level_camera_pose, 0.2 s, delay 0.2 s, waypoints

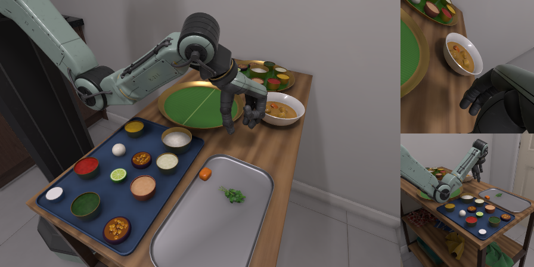R 121 354 452, 10 98 -15, 85 -1 52, 42, tips 19 26 149, 31 87 150, 8 87 150, -13 49 80. Base. Camera 456, 2 65 76, 100 -4 0
R530589363510598485585499552042t500500500i500500500m500500500r500500500 B500500500

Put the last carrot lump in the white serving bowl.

R522589352511598487577500564043m500501500r500499500
